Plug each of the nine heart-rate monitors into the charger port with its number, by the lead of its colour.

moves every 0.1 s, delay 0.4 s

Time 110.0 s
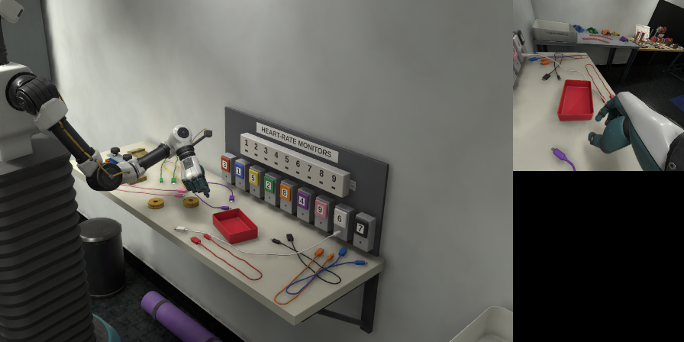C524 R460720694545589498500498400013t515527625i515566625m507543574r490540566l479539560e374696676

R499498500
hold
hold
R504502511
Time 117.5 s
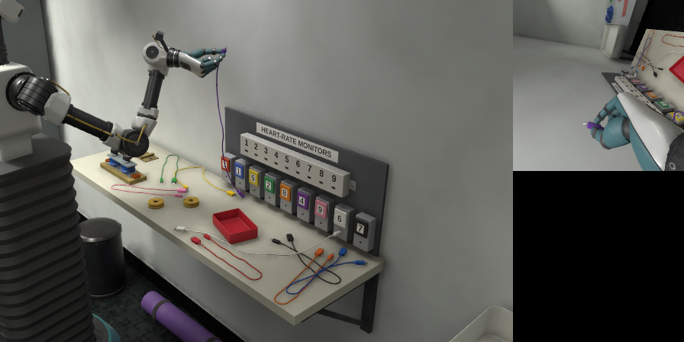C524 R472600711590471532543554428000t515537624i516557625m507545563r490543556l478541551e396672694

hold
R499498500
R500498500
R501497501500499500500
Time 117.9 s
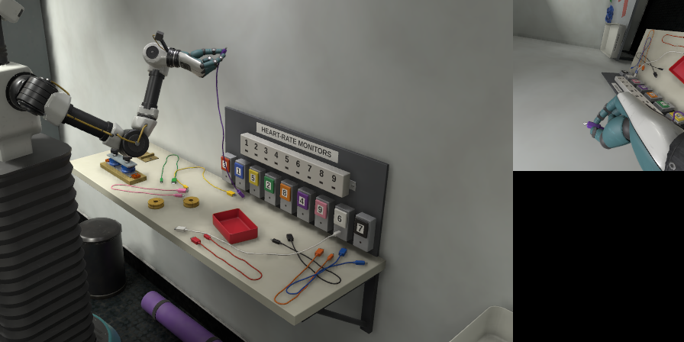C524 R472600711590472532543554428000t515538624i516558625m507545563r490543556l478541551e396672694

R502496502
R503496503501498500500
R504496504501498501500
R505495504500497501500
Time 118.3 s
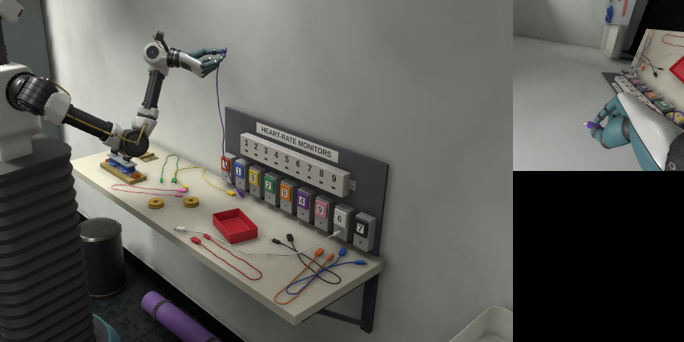C524 R473600711590472532543554428000t515538624i516558625m507545563r490543556l478541551e396672694

R505494504500497501500
R506494504501497500500
R506492505501497500500
R507490505501496500500
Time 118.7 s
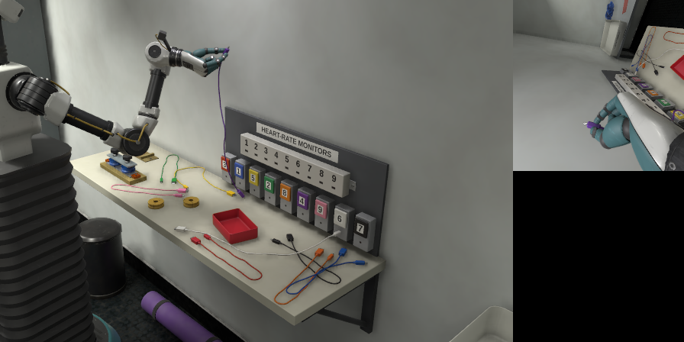C524 R475599712590472534544555429000t515538624i516558625m507545563r490543556l478541551e397671694

R506488506501495500500
R504487507502495500500
R501485509503494500500
R497484510503493500500
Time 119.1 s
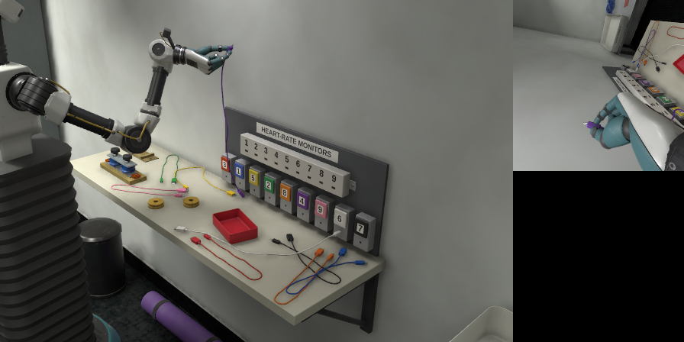C524 R478598714589472537546556432000t515538624i516558625m507545563r490543556l478541551e398668694

R493484511503492499500
R488485512504492499500
R484485513505492499500
R479486514505491500500
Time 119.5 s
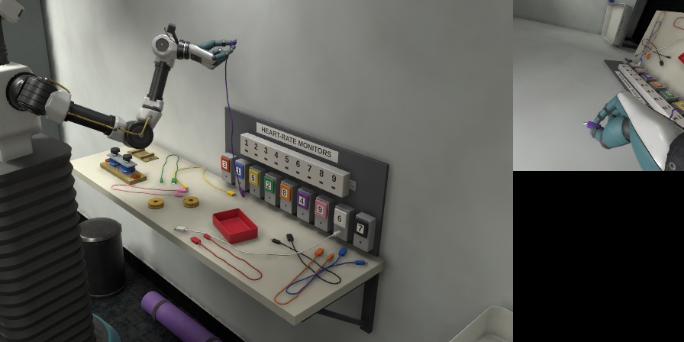C524 R480593718586471543551558436000t515538624i516558625m507545563r490543556l478541551e400664696

R474487515505490500500
R469487516506489500500
R465489518506488500500
R461489519507487500500
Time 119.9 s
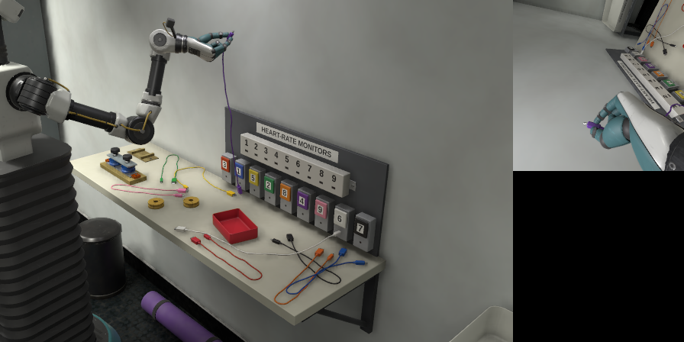C524 R477588723580468550558561446000t515538624i516558625m507545563r490543556l478541551e400662699

R458490520507487500500
R456492521507486500500
R454495522506486501500
R456497520505486501500
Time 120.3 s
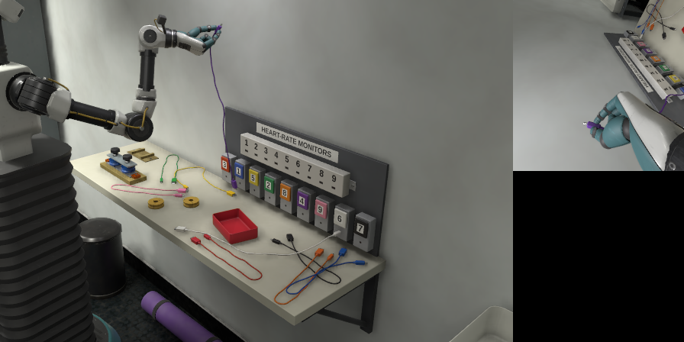C524 R466583730573464559565565460000t515538624i516558625m507545563r490543556l478541551e397661705

R458498519505487501500
R463499517504488501500
R466500515504489501500
R470500513504490501500
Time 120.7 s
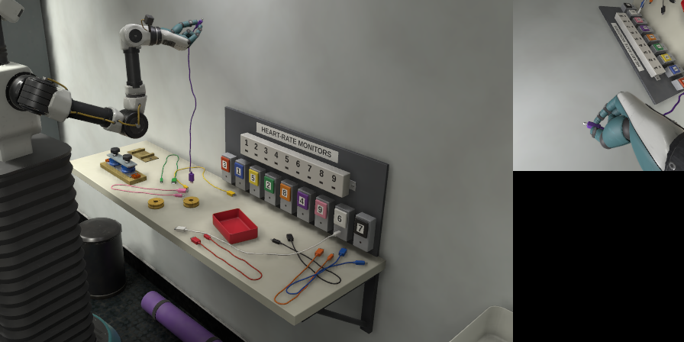C524 R449581738561458567570568479000t515538624i516558625m507545563r490543556l478541551e390662716

R472500512504491501500
R476499511503492501500
R480499510502493501500
R484499508501495501500
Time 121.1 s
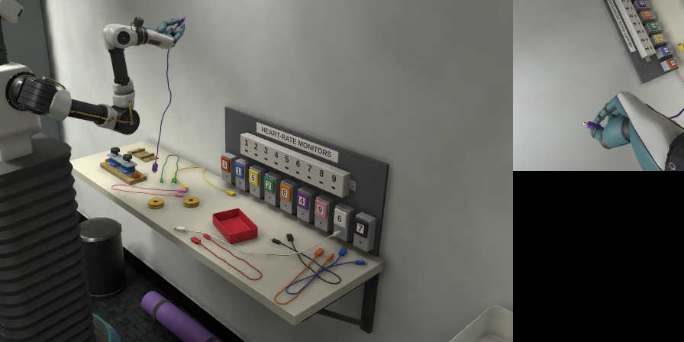C524 R433581746550455574571570495000t515538624i516558625m507545563r490543556l478541551e381662726

R487499506501496500500
R490498504501497500500
R493498502
R496498501500499500500
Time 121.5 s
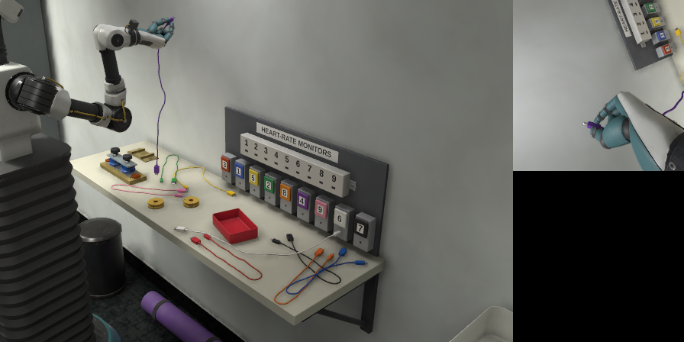C524 R424581751542452577570571506000t515538624i516558625m507545563r490543556l478541551e373662732

hold
hold
hold
B499498500
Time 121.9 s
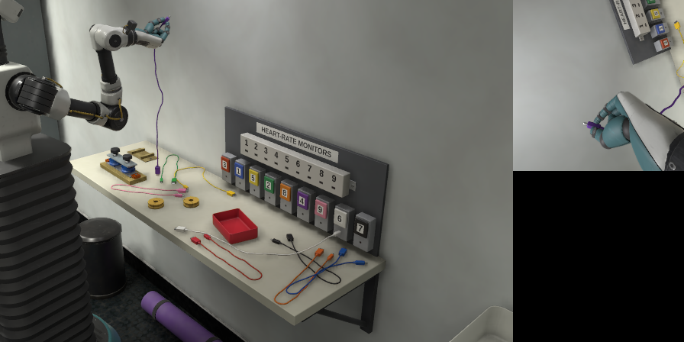C524 R420581752539451578569571510000t515538624i516558625m507545563r490543556l478541551e369661735

B498494502
B497487503
B496481505
B495475506
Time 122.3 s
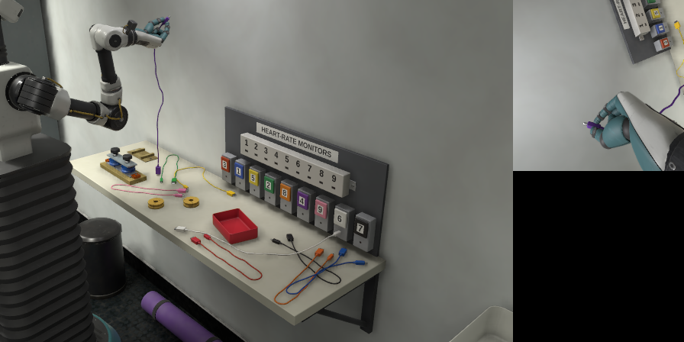C524 R420581753538452579569571510000t515538624i516558625m507545563r490543556l478541551e369661735

B493470507
B492465508
B491461510
B490458511
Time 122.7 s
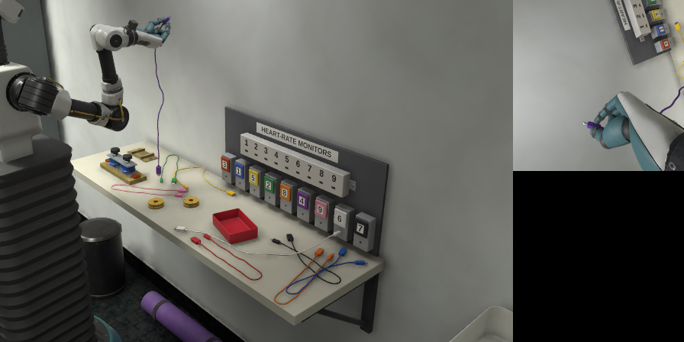C524 R422581751538452579569571510000t515538624i516558625m507545563r490543556l478541551e372661731

B489454512
B489451512
B489449512
B488448513
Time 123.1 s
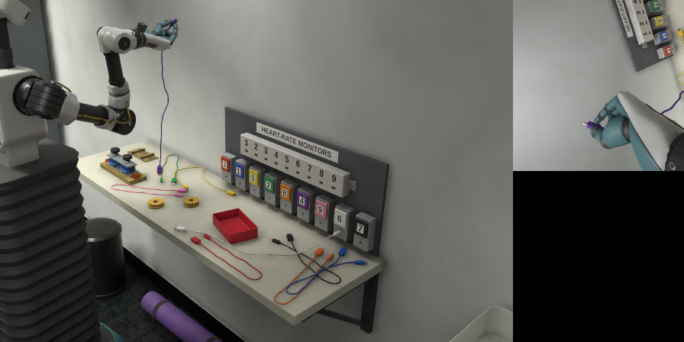C524 R430581742536452580569571512000t515538624i516558625m507545563r490543556l478541551e380661722

B488448513
B489449513
B489451512
B489453512
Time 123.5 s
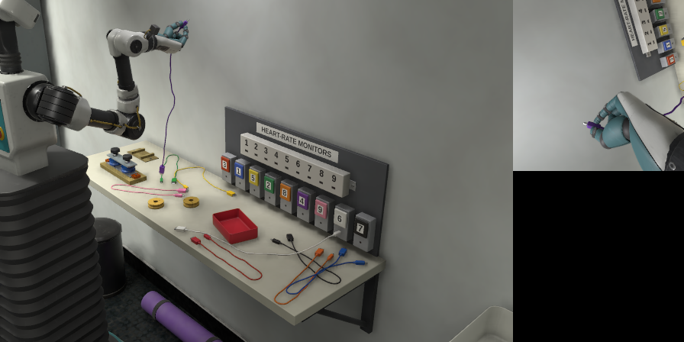C524 R439581732534451581569571514000t515538624i516558625m507545563r490543556l478541551e392661709

B490455511
B491458510
B491463509
B492467508
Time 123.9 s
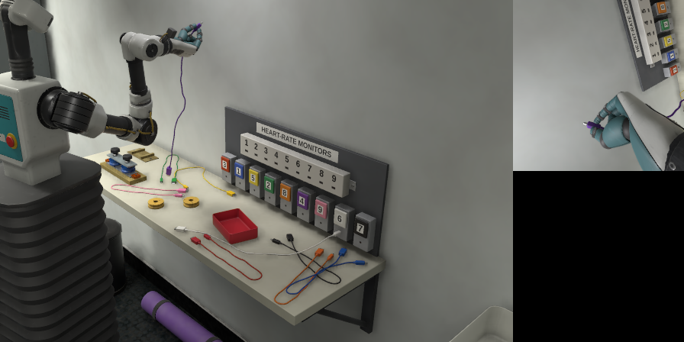C524 R453581719530451582568571517000t515538624i516558625m507545563r490543556l478541551e404661696

B494472507
B495478506
Rt504529485i506471485 B496484504
B497489503
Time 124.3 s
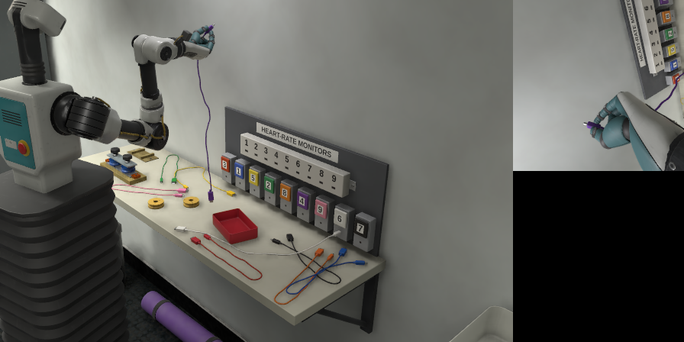C524 R464581709528452583567571519000t515538624i516558625m507545563r490543556l478541551e415661685

hold
hold
hold
hold
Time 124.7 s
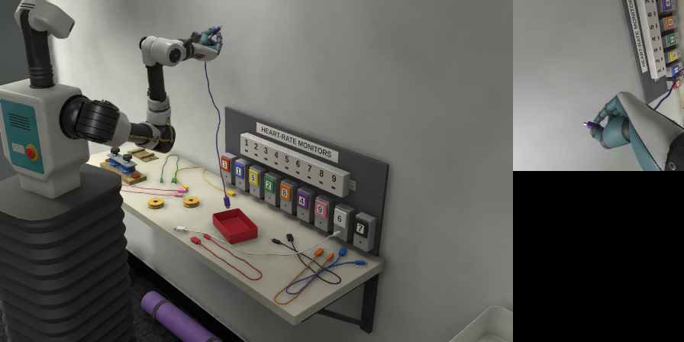C524 R469581705526452583567571520000t515538624i516558625m507545563r490543556l478541551e420661680

hold
hold
hold
hold
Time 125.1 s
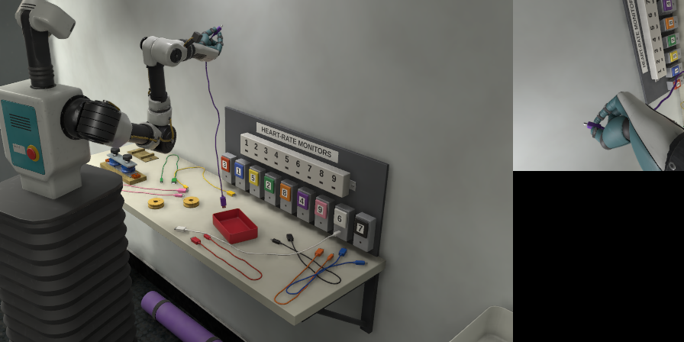C524 R470581704526452584567571520000t515538623i516558625m507545563r490543556l478541551e421661679

hold
hold
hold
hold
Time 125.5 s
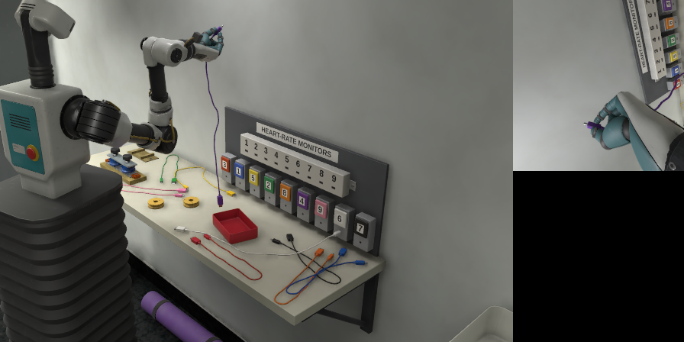C524 R470581704526452583567571520000t515538623i516558625m507545563r490543556l478541551e422661678

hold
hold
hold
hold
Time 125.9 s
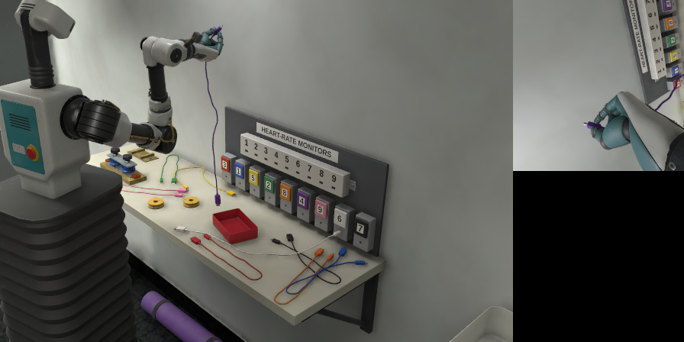C524 R470581704526452583567571520000t515538623i516558625m507545563r490543556l478541551e422661679

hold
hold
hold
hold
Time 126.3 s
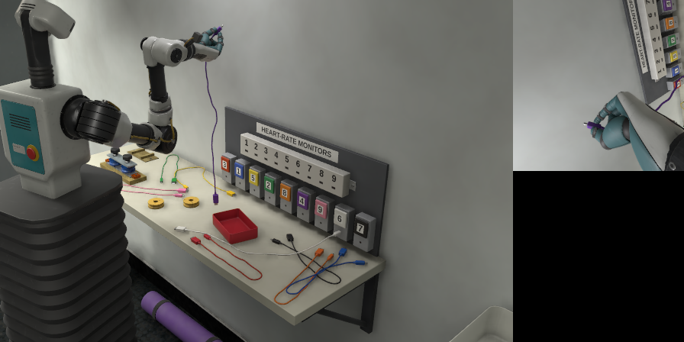C524 R470581704526452583567571520000t515538623i516558625m507545563r490543556l478541551e422661679

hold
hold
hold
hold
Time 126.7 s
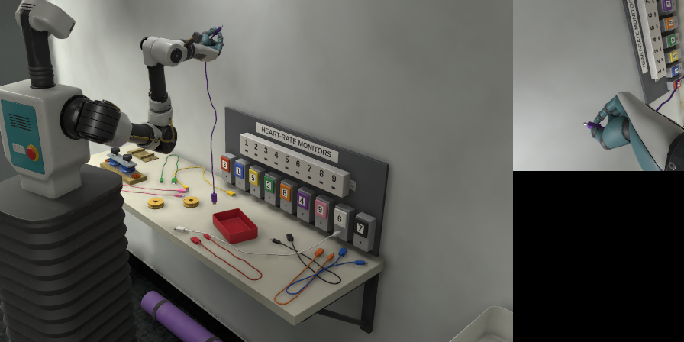C524 R470581704526452583567571520000t515538623i516558625m507545563r490543556l478541551e422661679

R497498500499499499500
R497498500499499497500
R496497500499498496500
R496497499498498496500t505529487
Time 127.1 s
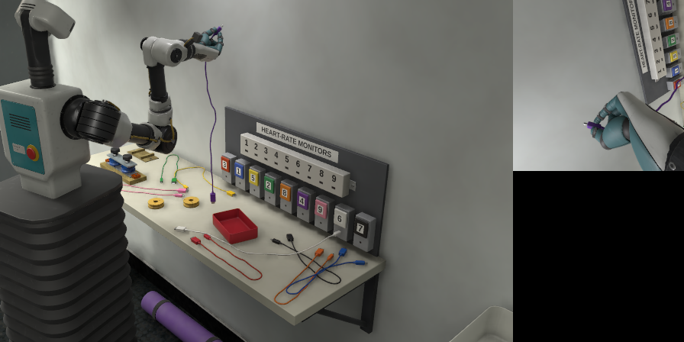C524 R470581704526452583567571520000t515538623i516558625m507545563r490543556l478541551e422661679

R496497499497497496500
R496496499497497494500
R495496500497496493500
R493496502496496492500
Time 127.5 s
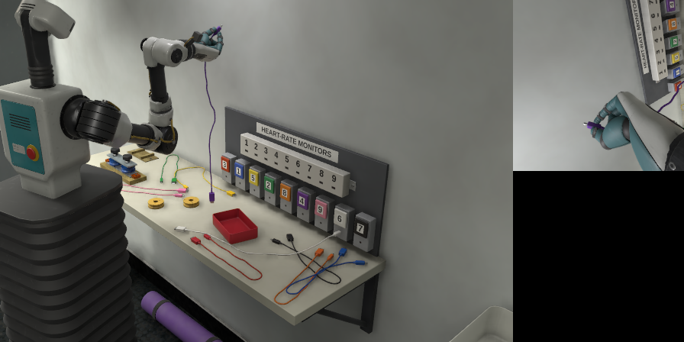C524 R469581704523452584569570521000t515538623i516558625m507545563r490543556l478541551e423662678

R492496505496495491500
R490496508495494490500
R489496510494493489500
R488495509494493487500
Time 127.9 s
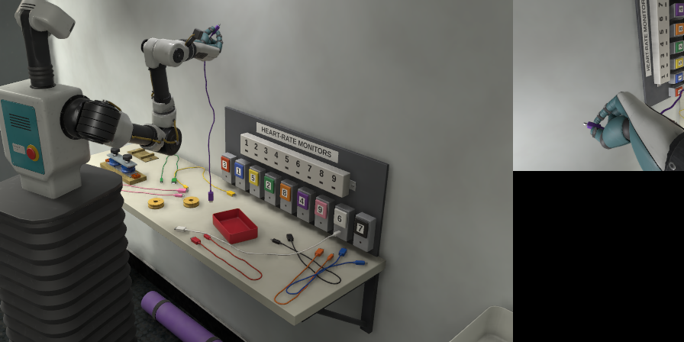C524 R468580704516454587573565521000t515538624i516558625m507545563r490543556l478541551e426662676

R488495508494492486500
R489496505493492485500
R489496502493491485500
R489495498493491485500
